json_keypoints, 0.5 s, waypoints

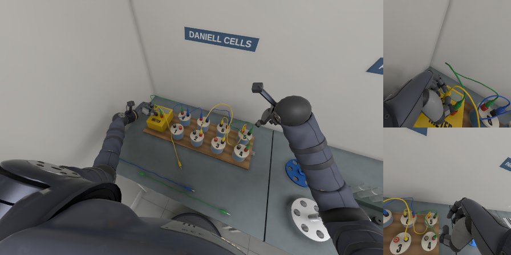R 548 -100 317, 11 23 -97, 90 -43 0, 9, tips 18 30 107, 18 64 108, 6 44 74, -10 40 66, -21 39 60. L 608 439 120, 52 -68 -51, -79 -61 0, 2, tips 18 -34 106, 19 -58 107, 7 -45 63, -10 -43 57, -22 -42 51. Base. Camera 119 26 753, 56 21 -80, 35 -94 0
{"right": {"points": [535.0, -128.2, 432.6, 535.3, -94.2, 316.6, 561.4, -106.5, 316.7], "thumb": [17.6, 29.9, 106.7], "index": [17.6, 64.0, 108.0], "middle": [6.5, 43.5, 74.0], "ring": [-10.0, 40.1, 66.2], "little": [-21.2, 39.3, 59.7]}, "left": {"points": [545.8, 520.7, 182.2, 599.4, 432.1, 120.5, 617.2, 445.8, 120.5], "thumb": [17.9, -33.9, 106.3], "index": [18.9, -57.8, 107.4], "middle": [6.7, -44.9, 62.6], "ring": [-10.4, -42.9, 56.6], "little": [-22.3, -42.0, 51.4]}, "base": [0.0, 0.0, 0.000]}

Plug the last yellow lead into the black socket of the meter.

{"right": {"points": [534.9, -128.3, 432.6, 535.4, -94.2, 316.6, 561.3, -106.5, 316.7], "thumb": [18.2, 30.6, 106.5], "index": [17.5, 63.7, 108.0], "middle": [6.5, 43.6, 74.2], "ring": [-10.1, 40.0, 66.0], "little": [-20.9, 39.3, 59.7]}, "left": {"points": [545.6, 520.9, 182.0, 599.4, 432.6, 120.3, 615.4, 444.6, 120.3], "thumb": [18.5, -39.8, 103.8], "index": [19.8, -51.4, 104.1], "middle": [6.7, -44.9, 62.5], "ring": [-10.5, -43.1, 56.4], "little": [-21.9, -42.0, 51.4]}, "base": [0.1, 0.0, 0.000]}
